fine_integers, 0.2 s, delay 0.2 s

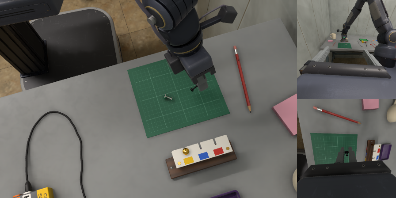R 439 -526 65, 25 -28 -93, 18 -93 33, 13. L 369 49 254, 2 -100 -7, -100 -2 0, 110. Camera 312 -756 652, 1 34 -94, 98 -19 -6
43907,-52562,6527,27890,3222,3170,1291,36917,4883,25357,12727,-12553,11909,11000

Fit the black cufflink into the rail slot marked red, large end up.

43495,-56045,7116,25065,-4011,7345,1016,36922,4880,25354,12726,-12556,11920,11000
